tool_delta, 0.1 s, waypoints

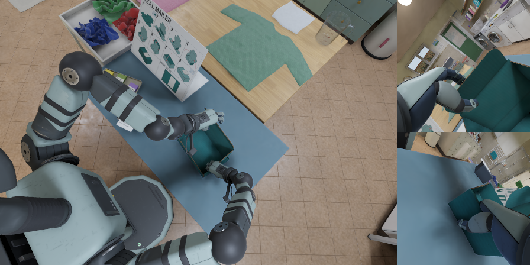R 122 940 142, -2 100 4, -77 -4 63, 3, tips 12 43 102, 17 60 104, 4 57 103, -10 56 102. L 97 711 286, 32 93 19, -81 37 -46, 40, tips 13 -13 104, 20 -65 106, 6 -65 105, -8 -34 55. Base. Camera 1814, 5 94 33, 100 -6 0

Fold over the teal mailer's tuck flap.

R504497517501502501497t505528482i500483496m499494500r500500500 L500518513499500500501t500500500i500500500m500500500r500500502 B500500501
